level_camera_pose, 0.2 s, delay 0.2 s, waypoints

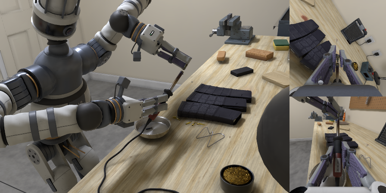R 5 389 772, 74 21 64, 66 -8 -74, 20. L 94 305 871, 80 51 -30, 13 -65 -74, 9. Camera 499, -4 43 90, 100 9 0
R501597443574521564566492426020 L523576468580551470513435426009

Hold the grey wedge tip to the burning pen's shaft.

R501597443574522564567492426000 L523577468581535453495424435006
